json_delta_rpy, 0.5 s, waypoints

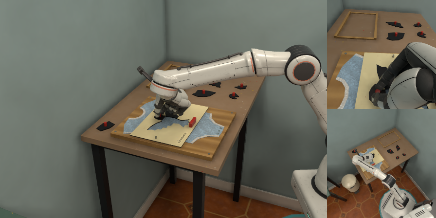R 692 -239 49, 38 -31 -87, -66 -75 -2, 0, tips 21 52 176, 23 81 178, 9 62 96, -14 59 85, -30 57 77. Base. Camera 651 978 745, 2 -87 -49, -100 -1 -3

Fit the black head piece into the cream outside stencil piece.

{"arm": {"position": {"x": 0.3, "y": -1.4, "z": -5.8}, "thumb": {"thumb_x": 0.3, "thumb_y": 4.2, "thumb_z": -1.1}, "index": {"index_x": 0.2, "index_y": -4.4, "index_z": -1.3}, "middle": {"middle_x": -0.1, "middle_y": -0.1, "middle_z": -0.4}, "ring": {"ring_x": -0.1, "ring_y": 0.1, "ring_z": -0.2}, "little": {"little_x": 0.8, "little_y": 0.5, "little_z": 0.3}}, "base": {"forward": 0.0, "left": 0.1, "turn_left": 0.0}}
